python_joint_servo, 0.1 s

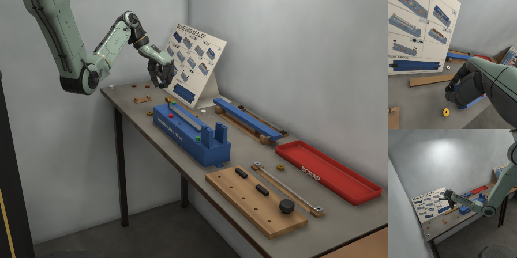R joints -35 15 101 -38 -106 70, 554 195 118, 0 2 -100, 67 -74 -1, 7, tips 20 38 148, 21 74 149, 9 54 76, -13 51 67. Torso joints 686. Base. Camera -225 -1154 671, 51 74 -43, 83 -56 2
arm.servo_j([-0.619, 0.255, 1.759, -0.656, -1.850, 1.219])
arm.gripper.move(0.007)
arm.move_thumb(0.020, 0.038, 0.148)
arm.move_index(0.021, 0.074, 0.149)
arm.move_middle(0.009, 0.054, 0.076)
arm.move_ring(-0.013, 0.051, 0.067)
torso.move(0.686)
base.move(0.000, 0.000, 0.000)

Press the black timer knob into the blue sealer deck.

arm.servo_j([-0.553, 0.194, 1.882, -0.670, -1.901, 1.169])
arm.gripper.move(0.000)
arm.move_thumb(0.022, 0.055, 0.142)
arm.move_index(0.024, 0.058, 0.144)
arm.move_middle(0.008, 0.054, 0.075)
arm.move_ring(-0.013, 0.051, 0.068)
